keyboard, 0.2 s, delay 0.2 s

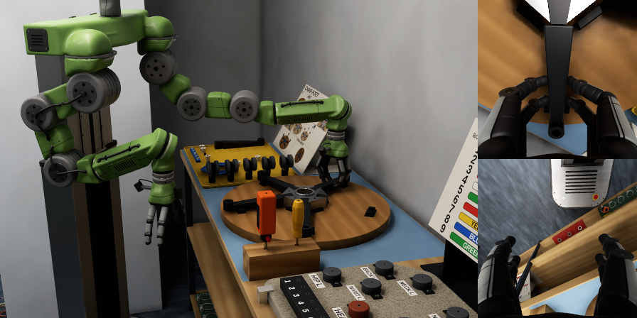R -214 724 1536, 0 100 0, 32 0 95, 126, tips 18 -74 147, 18 74 147, -18 74 147, -18 -74 147. L 313 721 1909, -3 100 -4, -76 0 65, 26, tips 19 21 146, 18 -21 147, -18 -20 146, -18 19 146. Base. Camera 782, 0 32 95, 100 1 0

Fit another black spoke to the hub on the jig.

L> r11 z7 thumb 0 1 0 index 0 -2 0 middle 0 -2 0 ring 0 1 0
